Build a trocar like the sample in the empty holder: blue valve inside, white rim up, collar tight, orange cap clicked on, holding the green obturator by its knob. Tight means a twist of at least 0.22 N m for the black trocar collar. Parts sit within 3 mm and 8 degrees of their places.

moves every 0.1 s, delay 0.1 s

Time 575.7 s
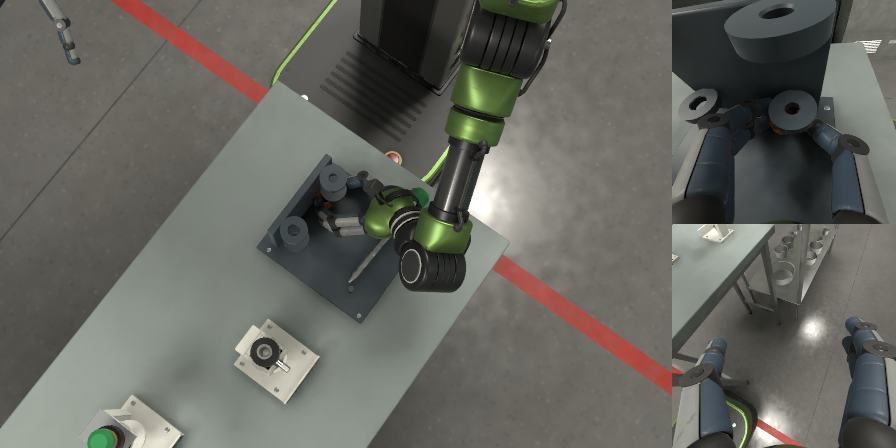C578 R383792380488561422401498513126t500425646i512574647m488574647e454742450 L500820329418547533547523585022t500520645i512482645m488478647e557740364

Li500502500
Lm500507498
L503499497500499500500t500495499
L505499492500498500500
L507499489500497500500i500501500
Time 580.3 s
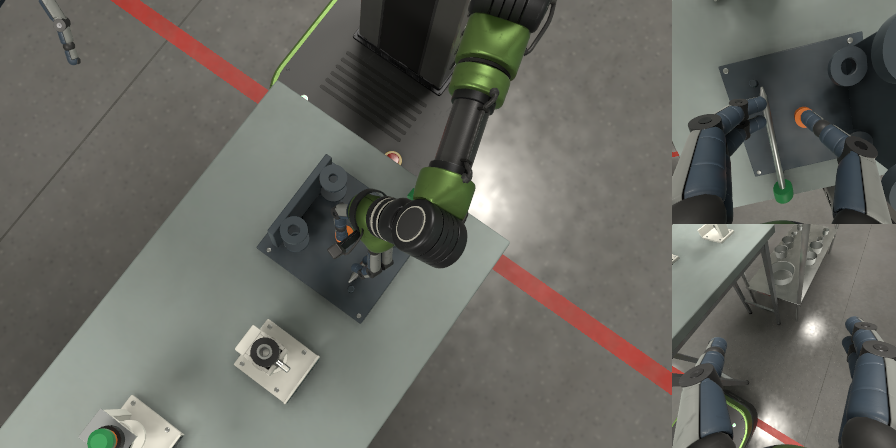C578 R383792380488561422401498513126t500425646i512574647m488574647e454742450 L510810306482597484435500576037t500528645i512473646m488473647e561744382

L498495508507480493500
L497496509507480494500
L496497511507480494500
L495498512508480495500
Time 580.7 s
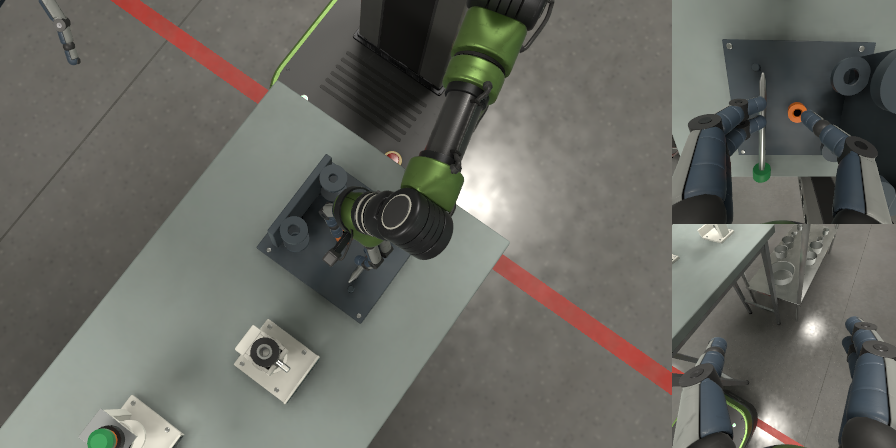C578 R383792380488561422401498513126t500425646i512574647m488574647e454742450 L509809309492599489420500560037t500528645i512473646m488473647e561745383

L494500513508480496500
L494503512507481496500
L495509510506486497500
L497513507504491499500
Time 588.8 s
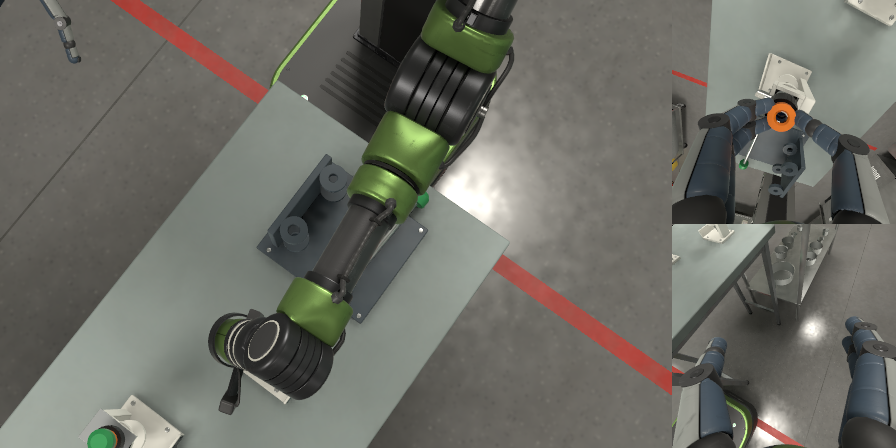C578 R383791380488561422401498513126t500425646i512574647m488574647e454742450 L478780264506600497406507534019t500517643i512482645m488481645e533718334

L501509501
L502504501
L502498501
L502494501
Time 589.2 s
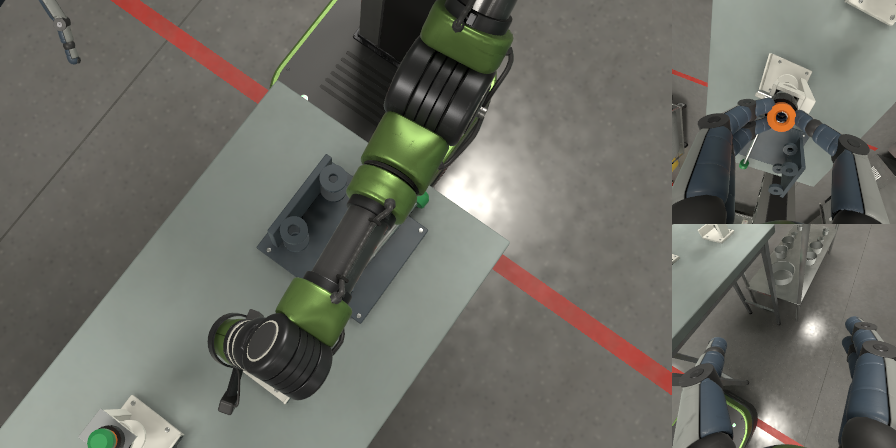C578 R383792380488561422401498513126t500425646i512574647m488574647e454742450 L478780264507600497406507534019t500518643i512482646m488481645e533718335

L502494501
hold
hold
hold
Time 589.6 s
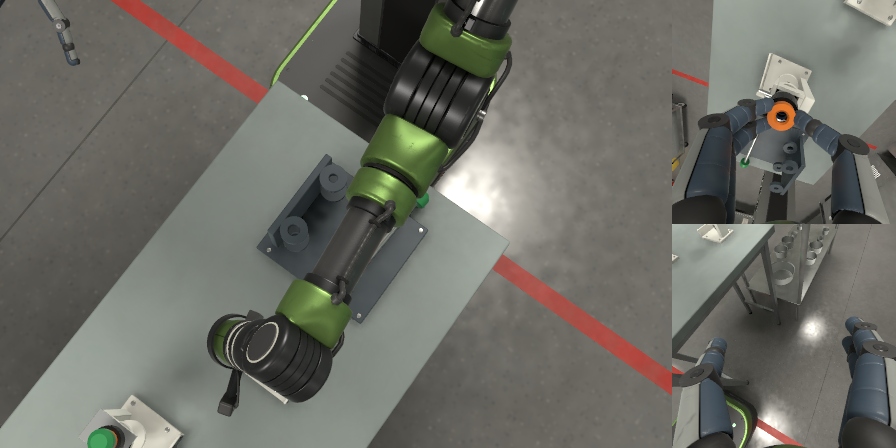C578 R383792379488561422401498513126t500425646i512574647m488574647e454742450 L478779264507600497406507534019t500518643i512481646m488481646e533719335

hold
L500493501
L500487501
L500487501
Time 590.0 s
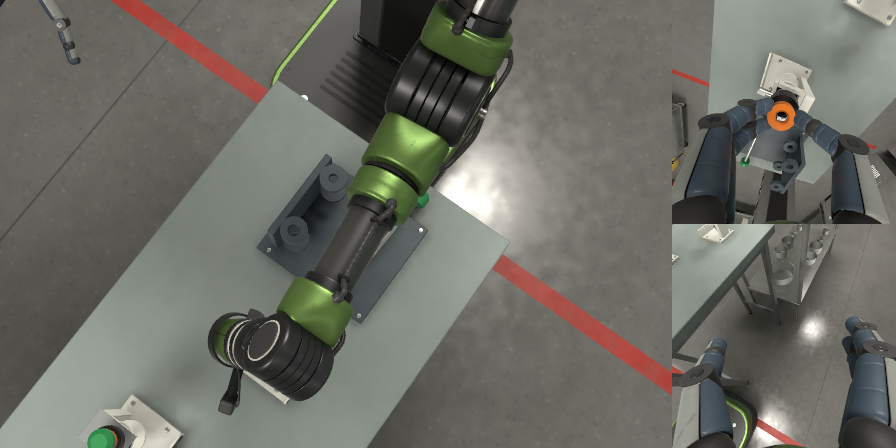C578 R383792380488561422401498513126t500425646i512574647m488574647e454742450 L478777264507600497406507534019t500518643i512481646m488481646e533719335

hold
hold
hold
hold
L502501501498500502500
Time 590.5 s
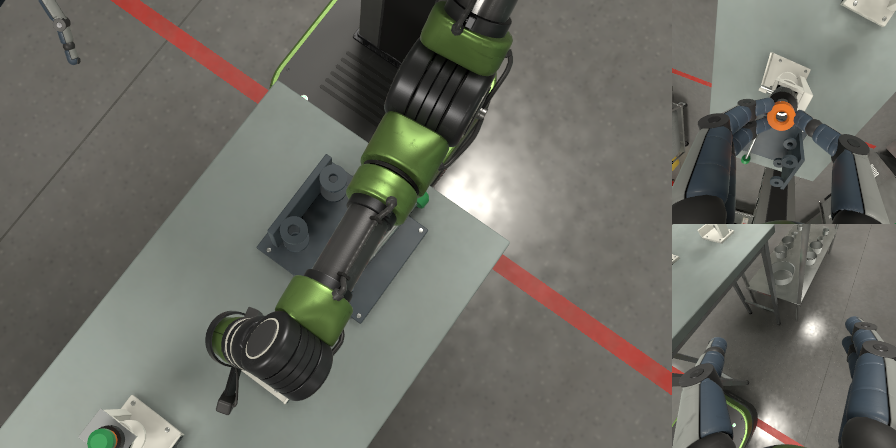C578 R383792380488561422401498513126t500425646i512574647m488574647e454742450 L478775264507600497406507534019t500518643i512481646m488481646e533719335

L502502501495500504500
L503504503492500506500
L503503503490500508500
L504504503491500508500
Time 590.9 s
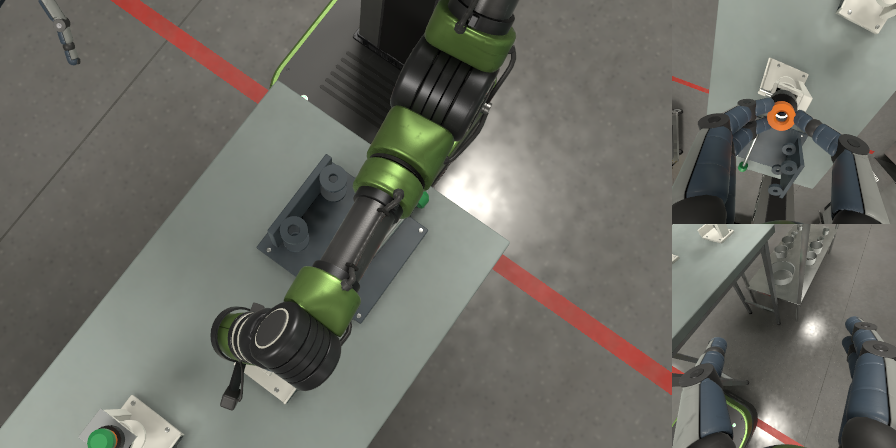C578 R383792379488561422401498513126t500425646i512574647m488574647e454742450 L478776264501599489406504533019t500518643i512481646m488481646e536724340

L503503503493500506500
L502502502496500504500
hold
hold
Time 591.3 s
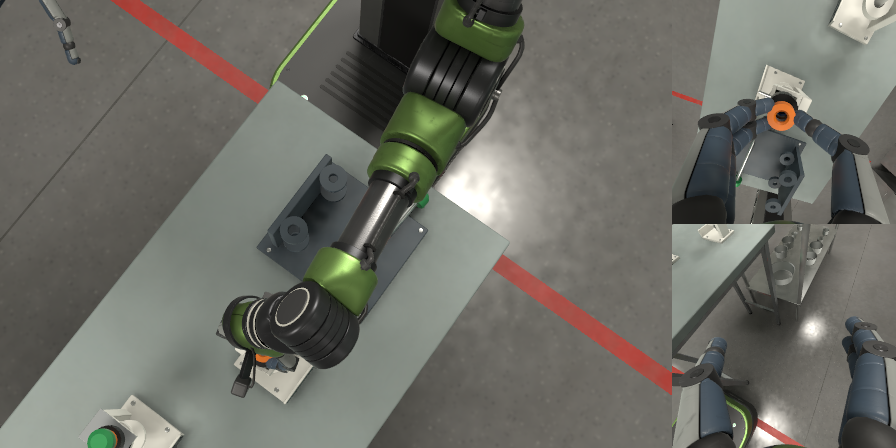C578 R383792380488561422401498513126t500425646i512574647m488574647e454742450 L478777265495598483406501533019t500518643i512481646m488481646e539728344

hold
hold
hold
hold
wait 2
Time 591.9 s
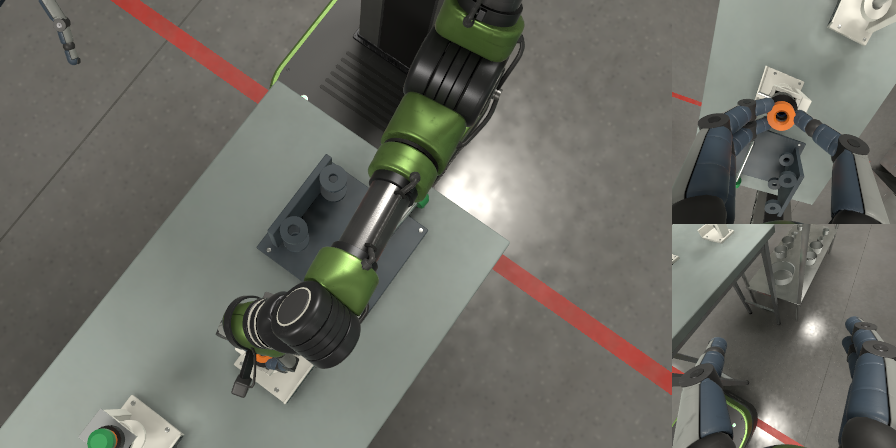C578 R383792380488561422401498513126t500425646i512574647m488574647e454742450 L478777265495598483406500533019t500518643i512481646m488481646e539728344

L501499501
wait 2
L501502501499500499500
L501505501
L501507501
L501507501
hold
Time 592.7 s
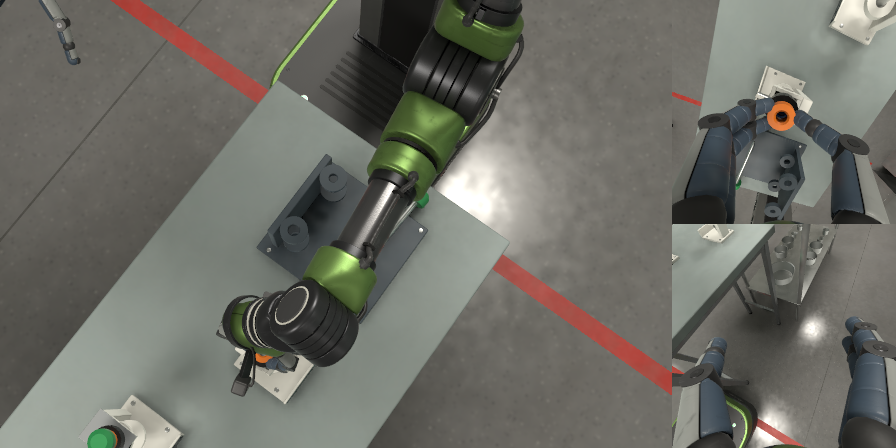C578 R383792380488561422401498513126t500425646i512574647m488574647e454742450 L478779265495598482406502533019t500518643i512481646m488481646e539728345

L501502501t500482492i500516494m500518493
Lt500494498i500506498m500506498
L501502501500499500500t500501500i500499500m500499500
Lt500502500i500498500m500498500
